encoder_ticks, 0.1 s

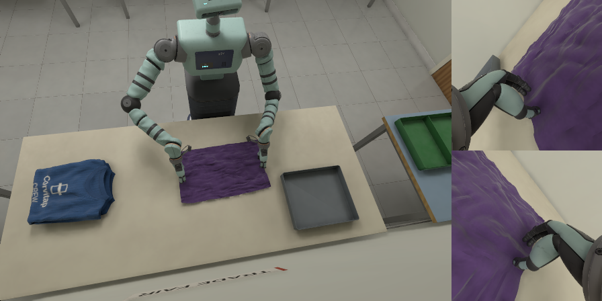R joints 51 52 -61 89 50 -59 73, 574 -232 13, 3 1 -100, 100 6 3, 37, tips 13 14 104, 18 64 105, 3 63 105. L joints 28 24 -20 94 36 -87 58, 550 207 13, 3 0 -100, -100 -6 -3, 35, tips 12 -15 104, 18 -63 105, 3 -64 105. Torso joints 265. Base. Camera 955 -130 1202, -39 12 -92, 15 99 6
2633,2640,1351,3059,2620,1375,2879,37,13,14,104,18,64,105,3,63,105,2372,2322,1823,3122,2456,1064,2707,35,12,-15,104,18,-63,105,3,-64,105,265,0,0,2048

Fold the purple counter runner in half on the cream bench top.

2631,2638,1350,3056,2616,1378,2879,19,14,30,102,18,56,104,3,59,104,2371,2322,1821,3119,2452,1070,2706,21,13,-29,102,17,-57,104,3,-60,105,264,0,0,2048
